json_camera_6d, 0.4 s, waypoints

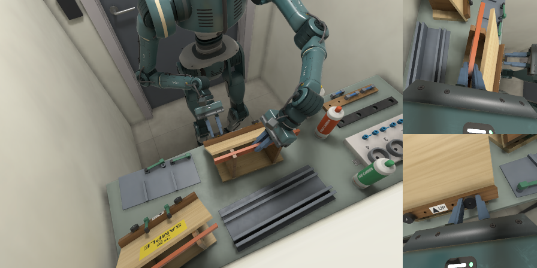R 62 -5 894, 32 95 7, -95 32 -1, 27. L 183 40 714, -47 60 65, -32 -80 51, 9. Base. Camera 842, -10 -51 -86
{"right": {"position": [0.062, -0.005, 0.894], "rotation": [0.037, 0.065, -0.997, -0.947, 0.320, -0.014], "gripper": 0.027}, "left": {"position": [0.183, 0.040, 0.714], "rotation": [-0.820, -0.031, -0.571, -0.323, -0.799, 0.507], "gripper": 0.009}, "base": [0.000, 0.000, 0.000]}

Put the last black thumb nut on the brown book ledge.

{"right": {"position": [0.062, -0.002, 0.895], "rotation": [-0.723, 0.302, -0.622, -0.610, 0.145, 0.779], "gripper": 0.000}, "left": {"position": [0.183, 0.041, 0.714], "rotation": [-0.820, -0.030, -0.572, -0.323, -0.801, 0.505], "gripper": 0.000}, "base": [0.000, 0.000, 0.000]}
